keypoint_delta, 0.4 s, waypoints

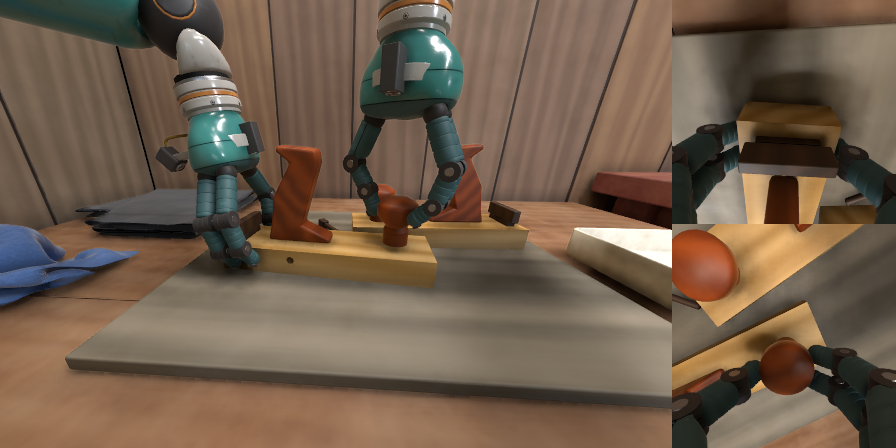R 64 66 241, -1 100 -1, 84 0 -55, 33, tips 0 -25 145, 12 27 146, -12 25 146. L -99 120 269, 21 98 -4, 17 0 99, 62, tips 0 42 145, 12 -37 146, -12 -38 146. Base. Head -5 20. Camera 155, 0 34 94, 100 0 0

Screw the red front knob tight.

R501499500542501511460500493t500525490i500479494m500481494 L500500500498500485503500514t500471493i500523495m500523495 B500500500
